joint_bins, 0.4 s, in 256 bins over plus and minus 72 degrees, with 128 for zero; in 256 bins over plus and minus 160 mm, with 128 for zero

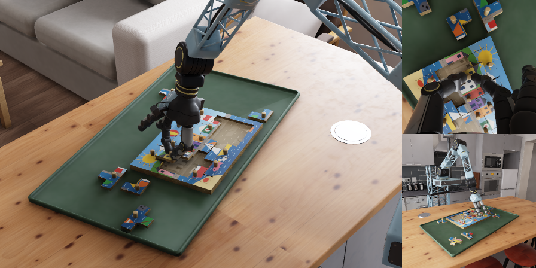R joints 6 52 -10 94 40 33 -16, 808 -112 61, 18 19 -96, 86 -50 6, 9, tips 0 -17 176, 30 116 164, 0 15 178, -30 117 164. Torso joints 725. Base. Camera 72 1161 1160, 37 -73 -58, -90 -44 -3

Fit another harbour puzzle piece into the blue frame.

129 130 129 127 128 127 127 0 128 128 128 128 128 128 128 128 128 128 128 128 128 128 128 128
